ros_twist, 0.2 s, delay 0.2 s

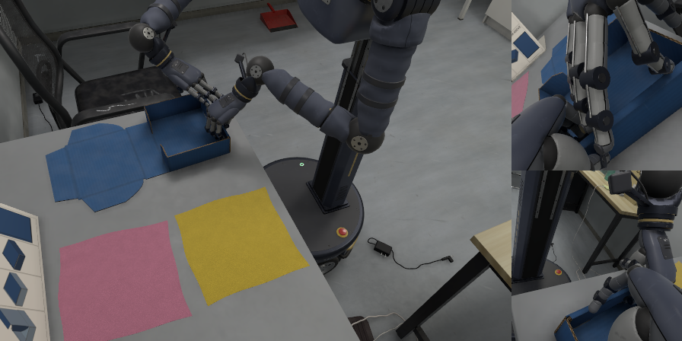R 415 -99 878, -21 -5 -98, -68 72 10, 96, tips 14 -12 121, 21 63 123, 4 153 102, -18 145 98, -38 123 85. L 383 26 837, 0 0 -100, -100 -2 0, 3, tips 16 -39 123, 21 -57 125, 4 -57 122, -12 -56 120, -27 -56 108. Base. Camera 621 798 1633, -27 -58 -77, -93 36 6

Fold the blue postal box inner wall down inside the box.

right_twist: {linear: {x: 0.001, y: -0.005, z: -0.011}, angular: {x: 0.18, y: -0.08, z: -0.15}}
right_gripper: {position: 0.096}
right_thumb: {thumb_x: 0.000, thumb_y: 0.000, thumb_z: 0.000}
right_index: {index_x: 0.000, index_y: 0.000, index_z: 0.000}
right_middle: {middle_x: 0.000, middle_y: 0.000, middle_z: 0.000}
right_ring: {ring_x: 0.000, ring_y: 0.000, ring_z: 0.000}
right_little: {little_x: 0.000, little_y: 0.000, little_z: 0.000}
left_twist: {linear: {x: 0.000, y: 0.000, z: 0.000}, angular: {x: 0.00, y: 0.00, z: 0.00}}
left_gripper: {position: 0.000}
left_thumb: {thumb_x: 0.000, thumb_y: 0.000, thumb_z: 0.000}
left_index: {index_x: 0.000, index_y: 0.000, index_z: 0.000}
left_middle: {middle_x: 0.000, middle_y: 0.000, middle_z: 0.000}
left_ring: {ring_x: 0.000, ring_y: 0.000, ring_z: 0.000}
left_little: {little_x: 0.000, little_y: 0.000, little_z: 0.000}
cmd_vel: {linear: {x: 0.000, y: 0.000}, angular: {z: 0.00}}
